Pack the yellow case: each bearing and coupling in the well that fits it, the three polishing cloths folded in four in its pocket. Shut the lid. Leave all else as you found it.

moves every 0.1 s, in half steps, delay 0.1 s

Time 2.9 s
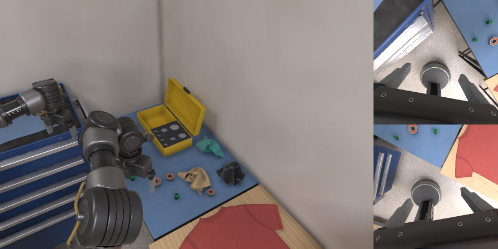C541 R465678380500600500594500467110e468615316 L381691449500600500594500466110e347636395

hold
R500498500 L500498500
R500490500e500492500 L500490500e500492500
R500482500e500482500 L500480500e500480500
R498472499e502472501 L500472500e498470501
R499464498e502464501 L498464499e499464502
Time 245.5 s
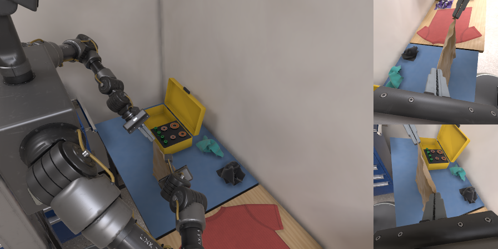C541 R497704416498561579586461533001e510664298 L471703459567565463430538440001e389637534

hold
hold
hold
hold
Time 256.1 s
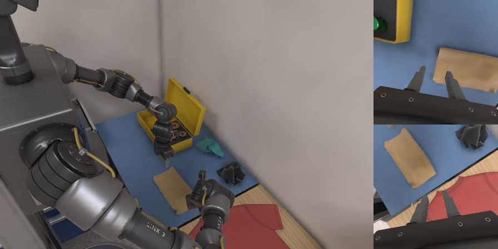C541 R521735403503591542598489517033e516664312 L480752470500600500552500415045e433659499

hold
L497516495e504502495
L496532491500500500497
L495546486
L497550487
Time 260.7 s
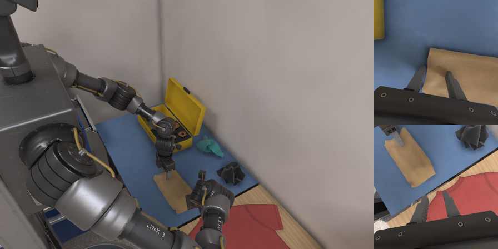C541 R521735402503590542598489517033e516664312 L483768465500600499551499414046e435667489

hold
L497504503501498502493
hold
L497504503502500501500
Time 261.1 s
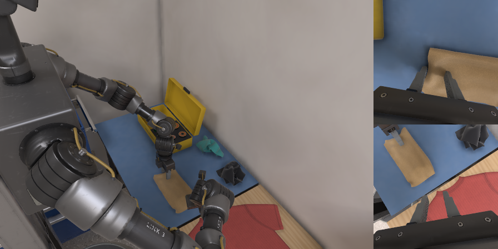C541 R521735402503590542598489517033e516664312 L483768464500600499552499414040e436667488

hold
L497504503502500501494
hold
hold
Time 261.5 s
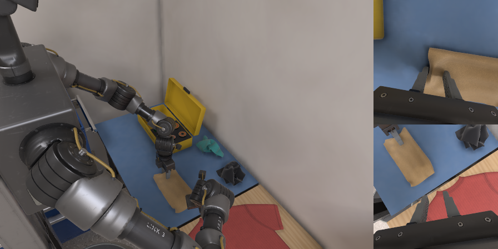C541 R521735403503590542598489517033e516664312 L483768464501600499552499414034e435667488

hold
L497504503501500502494
hold
hold
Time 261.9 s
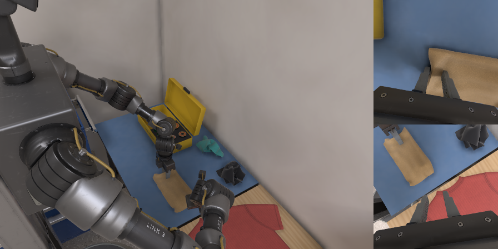C541 R521735403503590542598489517033e516664312 L483768464500600500552500414028e436667488

hold
hold
hold
L497504503502500501493
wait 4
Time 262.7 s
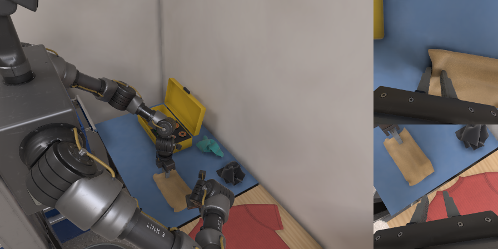C541 R521735403503590542598489517033e516664312 L483768464500600500552500414021e436667488

hold
L497504503500500500494
hold
hold
hold
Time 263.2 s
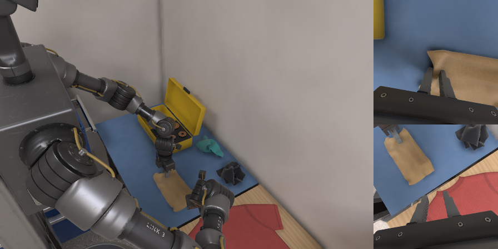C541 R521735403503590542598489517033e516664312 L483768465500600500551500414016e436667488

L497504503502500501494
hold
hold
hold
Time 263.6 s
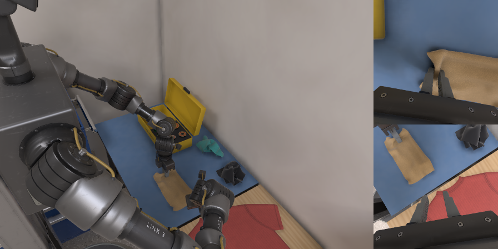C541 R521735403503590542598489517033e516664312 L482768465500600500551500414012e436667488

L499504502500500500495
hold
hold
hold
L499504502502498501495
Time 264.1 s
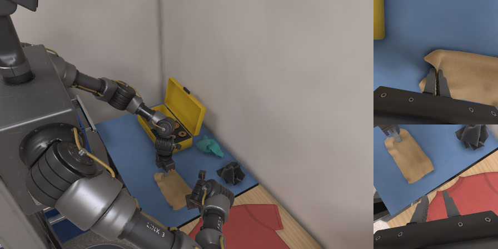C541 R521735403503590542598489517033e516664312 L482768465500600500551500414004e436667488

hold
L499504502500500500500
hold
hold
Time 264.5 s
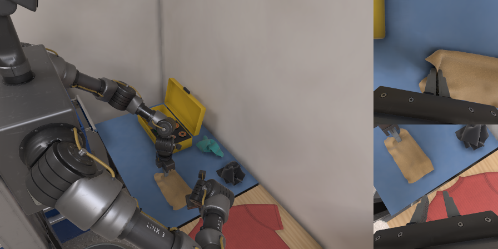C541 R521735402503590542598489517033e516664312 L482768465500600500552500414002e436667488

hold
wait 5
L500494500e505492504
L501480498
L503468497
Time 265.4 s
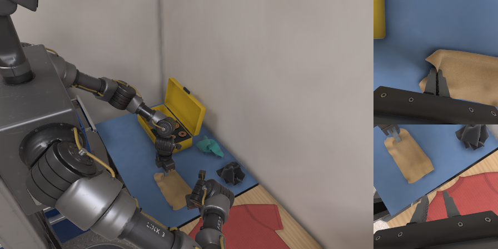C541 R521735403503591542598489517033e516664312 L483766464500600500552500414002e436665489

L503464497
L502468494
L502472494
L503478497
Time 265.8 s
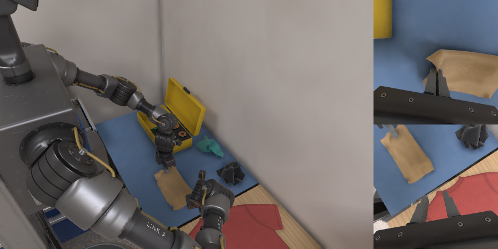C541 R521735403503591542598489517033e516664312 L483760463500600500552500414002e436663492

L502482499
L501490498
hold
hold
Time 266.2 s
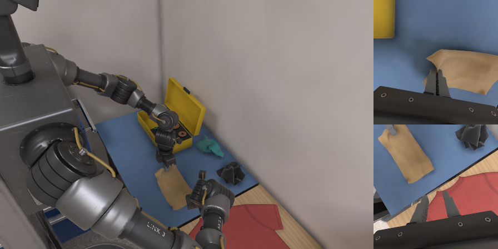C541 R521735403503591542598489517033e516664312 L483757463500600500552500414002e437662493

hold
L500500500e497508497
Le484524491
Le475538485
Le470544479
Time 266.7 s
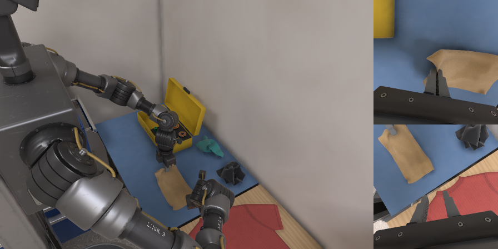C541 R521735403503591542598489517033e516664312 L484757463500600500552500414002e436664492

Le471544477
Le472542474
Le475540470
Le476540466
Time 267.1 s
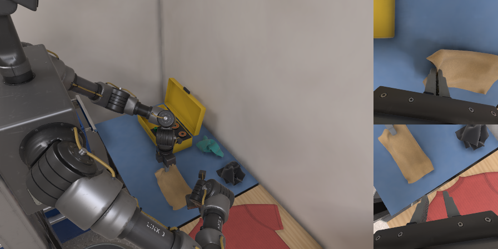C541 R521735403503591542598489517033e516664312 L483757463500600500552500414002e430672487

Le477538464
Le477536463
R500500500 Le478534459
Le479532457
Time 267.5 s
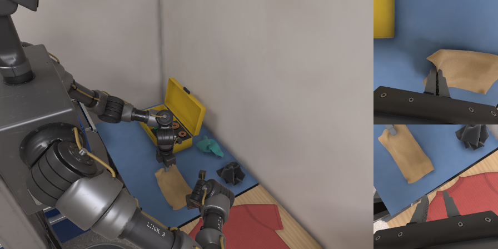C541 R521735403503591542598489517033e516664312 L483757463500600500551500414002e425680481

Le479530457
Le479528457
Le479528455
Le477524454
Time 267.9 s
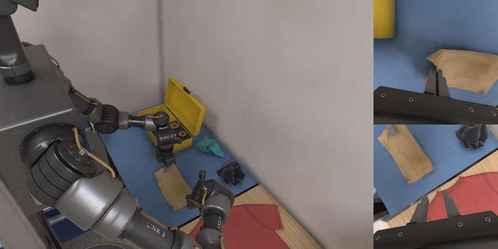C541 R521735403503591542598489517033e516664312 L483757463500600500551500414002e420688469

Le477524456
Le476522460
Le475520464
Le476516466
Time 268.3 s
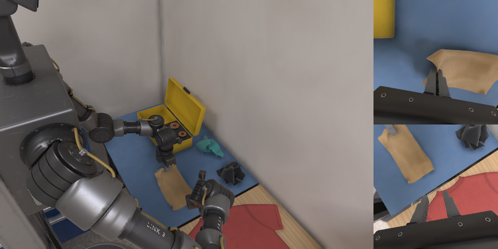C541 R521735403503591542598489517033e516664312 L483758463500600500552500414002e417691463

Le477514471
Le478514475
Le479512478
Le480510482
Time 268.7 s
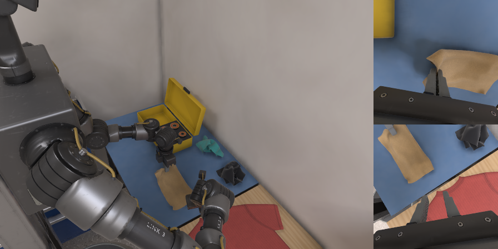C541 R521735403503591542598489517033e516664312 L483757463500600500552500414002e412694457

L500498500e481508485
L502480499504500495500e480508484
L504458495507500489500
L506436493510500486500
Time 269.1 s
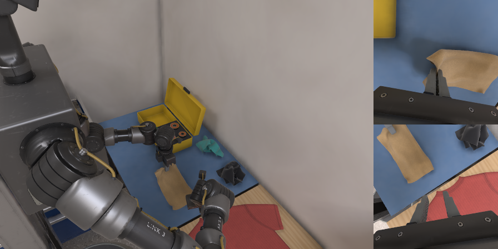C541 R521735403503591542598489517033e516664312 L484753463503600502552500414002e407696452

L507424491511500484500
L510416494512498480500
L509414498512496478500
L507412504511494476500
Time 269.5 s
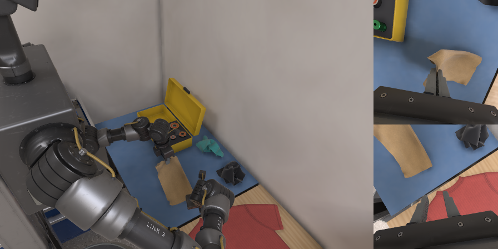C541 R521735403503591542598489517033e516664312 L485739462515599509552500415002e404698450

L506414508511492476500
L506414514511490476500
L505412518513490475500
L500416529511488476500e493500525
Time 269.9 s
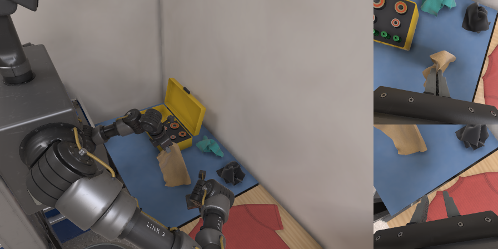C541 R521735403503590542598489517033e516664312 L486721463530594518557498418002e400698452

L495422540508486477500e494500523
L491428549508484479500e493498531
L490432551510482480500e493496542
L491438549507484481500e494494538
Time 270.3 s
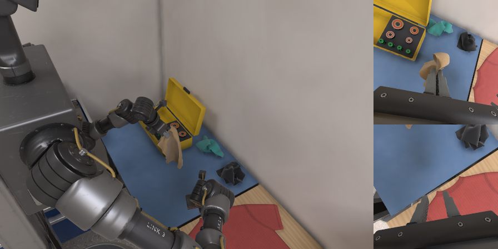C541 R521735403503590542598489517033e516664312 L485705472542586528564493424002e398699457

L492446545506486485500
L494464529505492491500
hold
hold
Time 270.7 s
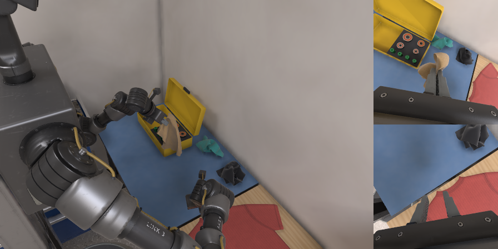C541 R521735403503591542598489517033e516664312 L484696479547581535569490429002e397697463

hold
hold
hold
hold
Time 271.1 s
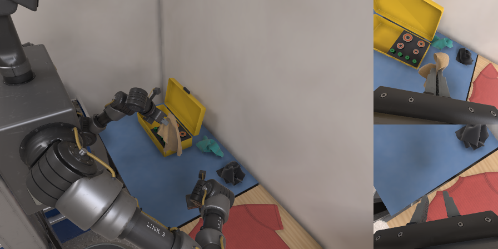C541 R521735403503591542598489517033e516664312 L484696479547581535569490429002e397697464

hold
hold
hold
hold
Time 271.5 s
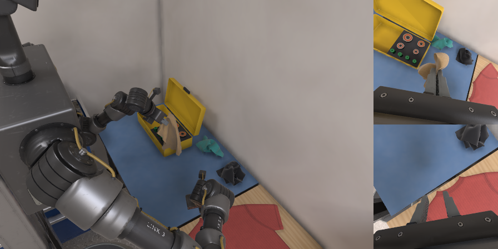C541 R521735403503591542598489517033e516664312 L484696479547581535569490429002e397697464

hold
hold
hold
hold
